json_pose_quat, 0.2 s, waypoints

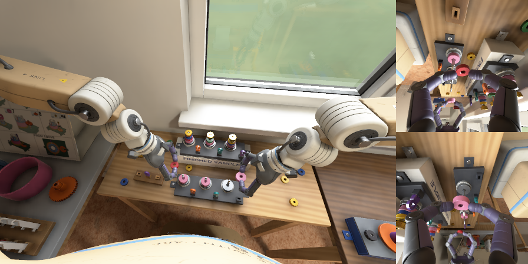R 306 -98 99, 4 40 -92, -100 9 0, 24, tips 0 -22 130, 0 19 130. L 322 110 96, 8 -40 -91, 98 19 1, 20, tips 0 20 130, 0 -17 131. Base. Camera 99 9 585, 61 8 -79, 12 -99 0
{"right": {"position": [0.306, -0.098, 0.099], "rotation": [0.152, -0.662, 0.721, 0.138], "gripper": 0.024, "thumb": [0.000, -0.022, 0.130], "index": [0.000, 0.019, 0.130]}, "left": {"position": [0.322, 0.110, 0.096], "rotation": [0.163, 0.624, 0.753, -0.130], "gripper": 0.020, "thumb": [0.000, 0.020, 0.130], "index": [0.000, -0.017, 0.131]}, "base": [0.000, 0.000, 0.000]}

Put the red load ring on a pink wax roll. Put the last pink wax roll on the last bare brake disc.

{"right": {"position": [0.302, -0.074, 0.093], "rotation": [0.156, -0.647, 0.733, 0.137], "gripper": 0.010, "thumb": [0.000, -0.003, 0.118], "index": [0.000, -0.009, 0.112]}, "left": {"position": [0.306, 0.087, 0.090], "rotation": [0.157, 0.644, 0.737, -0.135], "gripper": 0.005, "thumb": [0.000, 0.011, 0.125], "index": [0.000, -0.003, 0.123]}}
